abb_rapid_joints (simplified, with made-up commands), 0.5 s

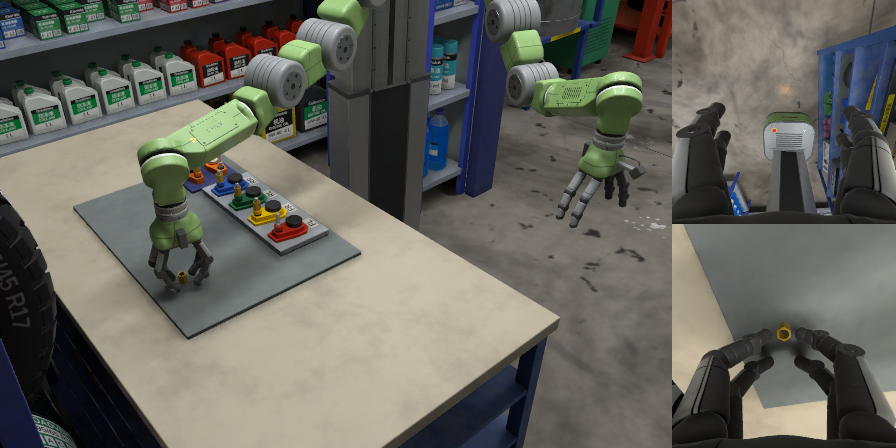R joints 67 48 21 18 147 105 -8, 314 -751 34, 0 0 -100, 5 100 0, 25, tips 18 -20 146, 18 21 147, -18 20 146, -18 -21 147. L joints -15 43 -7 78 118 150 -137, 601 57 76, 0 0 -100, 0 -100 0, 126, tips 18 74 147, 18 -74 147, -18 -74 147, -18 74 147. Torso joints 751. Base. Camera 1335 -1005 826, -72 42 -55, 51 86 -1
T_ROB_R: MoveAbsJ [67.2,48.2,20.8,18.0,146.8,105.4,-7.7], v10, fine, tool0;
T_ROB_R: g_MoveTo 24.9;
T_ROB_R: Set_thumb [18.2,-20.4,146.4];
T_ROB_R: Set_index [18.4,20.5,146.9];
T_ROB_R: Set_middle [-18.4,19.9,146.1];
T_ROB_R: Set_ring [-18.4,-20.5,146.6];
T_ROB_L: MoveAbsJ [-14.9,43.2,-7.3,77.7,118.2,150.0,-136.9], v10, fine, tool0;
T_ROB_L: g_MoveTo 126.1;
T_ROB_L: Set_thumb [18.4,74.0,146.6];
T_ROB_L: Set_index [18.4,-74.1,146.5];
T_ROB_L: Set_middle [-18.4,-74.1,146.5];
T_ROB_L: Set_ring [-18.4,74.1,146.5];
Set_torso [751.3];
Set_base [0.0,0.0,0.0];

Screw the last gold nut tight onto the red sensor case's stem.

T_ROB_R: MoveAbsJ [67.2,48.5,19.8,18.2,147.2,104.5,-7.2], v10, fine, tool0;
T_ROB_R: g_MoveTo 8.5;
T_ROB_R: Set_thumb [18.2,-11.8,146.4];
T_ROB_R: Set_index [18.4,12.4,146.4];
T_ROB_R: Set_middle [-18.4,13.2,146.1];
T_ROB_R: Set_ring [-18.4,-12.1,146.6];
Set_base [0.0,0.1,0.0];
